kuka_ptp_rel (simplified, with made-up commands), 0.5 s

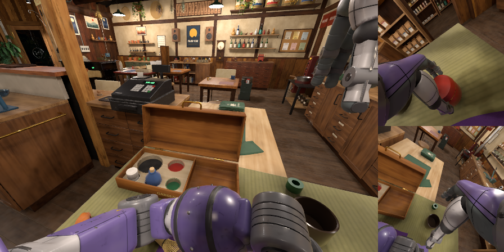R joints 152 23 -63 104 -90 115 -100, 419 -23 429, 0 0 -100, 100 0 0, 96, tips 15 -12 123, 21 106 124, 4 106 125, -13 107 122. L joints 77 14 -62 122 50 -85 10, 354 -114 56, 0 0 -100, -24 97 0, 75, tips 15 -1 125, 23 -93 126, 6 -90 125, -10 -40 66. Torso joints 358. Base. Head 29 28. Camera 187 44 466, 78 43 -46, 48 -88 0

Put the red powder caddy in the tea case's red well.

L: PTP_REL {A1 -0.16, A2 0.27, A3 0.01, A4 0.07, A5 -0.01, A6 0.18, A7 -0.17}
L: GRIP(65.0)
L: SET_thumb({thumb_x 0.1, thumb_y -4.0, thumb_z 0.0})
L: SET_index({index_x 0.9, index_y 3.4, index_z 0.0})
L: SET_middle({middle_x -0.1, middle_y 7.7, middle_z 0.1})
